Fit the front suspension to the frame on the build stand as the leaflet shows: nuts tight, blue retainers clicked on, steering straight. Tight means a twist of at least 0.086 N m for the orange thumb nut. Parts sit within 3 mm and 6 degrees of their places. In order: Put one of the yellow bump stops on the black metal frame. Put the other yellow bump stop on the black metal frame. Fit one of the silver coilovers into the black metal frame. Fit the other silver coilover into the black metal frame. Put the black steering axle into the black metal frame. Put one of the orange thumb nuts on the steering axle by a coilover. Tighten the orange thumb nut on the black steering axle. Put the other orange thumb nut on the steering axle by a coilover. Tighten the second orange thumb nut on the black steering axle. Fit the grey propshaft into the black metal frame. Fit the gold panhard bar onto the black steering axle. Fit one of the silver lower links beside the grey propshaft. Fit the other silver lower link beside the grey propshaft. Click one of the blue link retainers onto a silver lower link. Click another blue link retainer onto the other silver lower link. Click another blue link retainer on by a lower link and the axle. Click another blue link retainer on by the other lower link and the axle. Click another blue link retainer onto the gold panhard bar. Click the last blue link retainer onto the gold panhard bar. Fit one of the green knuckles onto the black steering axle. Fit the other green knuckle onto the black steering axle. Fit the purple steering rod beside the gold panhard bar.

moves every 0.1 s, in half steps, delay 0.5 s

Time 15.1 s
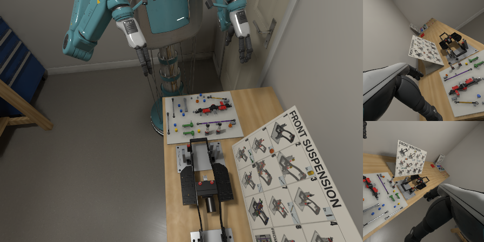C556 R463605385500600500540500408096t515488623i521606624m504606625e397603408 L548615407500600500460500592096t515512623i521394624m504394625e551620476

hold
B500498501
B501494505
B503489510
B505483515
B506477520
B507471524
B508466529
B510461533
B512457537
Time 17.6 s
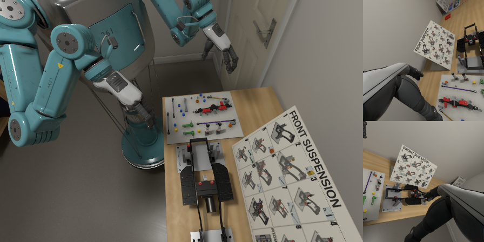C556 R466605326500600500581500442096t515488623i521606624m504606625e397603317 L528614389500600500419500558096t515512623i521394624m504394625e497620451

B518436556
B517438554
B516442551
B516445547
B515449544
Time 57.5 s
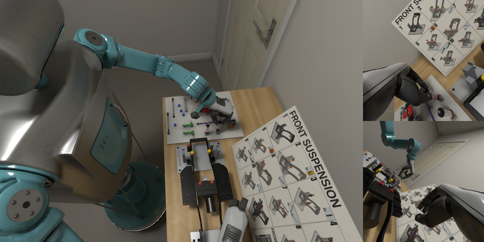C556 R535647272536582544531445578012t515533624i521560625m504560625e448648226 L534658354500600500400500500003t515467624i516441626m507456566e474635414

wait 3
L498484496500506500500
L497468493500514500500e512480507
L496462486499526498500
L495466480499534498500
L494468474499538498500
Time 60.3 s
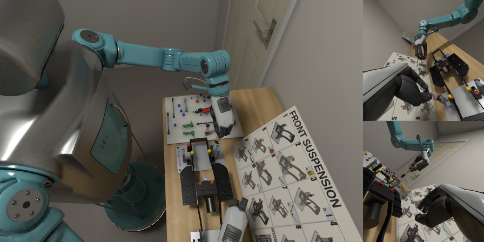C556 R535647272536582543531445578012t515533624i521560625m504560625e448648226 L527635328500600495469505595003t515467624i516441626m507456565e486622407

L498558496t502493499
L500548500
L501536502500500500500
L500518500
hold
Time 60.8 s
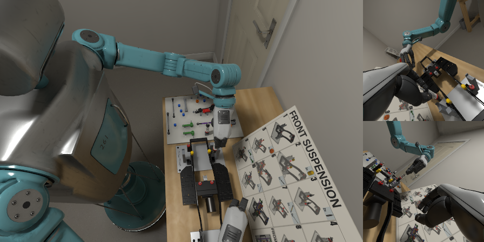C556 R535647272536582543531445578012t515533624i521560625m504560625e448648226 L525642322498600494498506600003t515467624i516441626m507456565e487623400

hold
hold
hold
hold
hold
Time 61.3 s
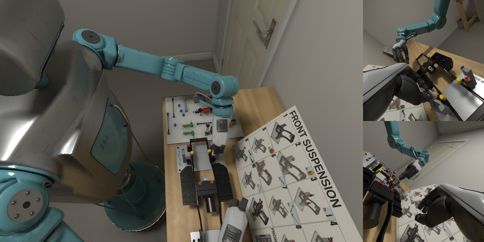C556 R535647272536582544531445578012t515533624i521560625m504560625e448648226 L525652322498600494499506600003t516467625i516441626m507456565e485628400

L501502502501500497500
L501504502503500496500
hold
hold
hold
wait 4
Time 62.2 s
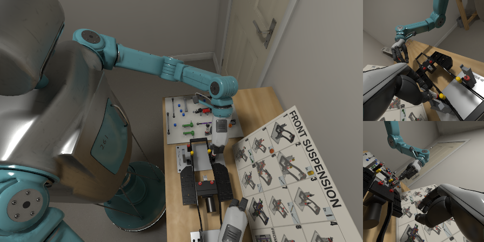C556 R535647272536582544531445578012t515533624i521560625m504560625e448648226 L525652322500600495499505600003t516467625i516441626m507456565e485628400

L500502500
L500506500
L500512500
L500512500
L500512500
L500512500
L500512500
L500512500
L500512500
L500510500
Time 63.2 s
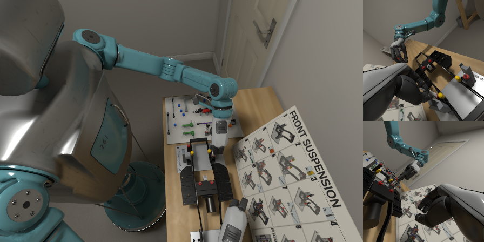C556 R535647272536582544531445578012t515533624i521560625m504560625e448648226 L525654322500600495499505600003t516467625i516442626m507456565e484629400

L500508500
L500508500
L500506500
Lt500493498
hold
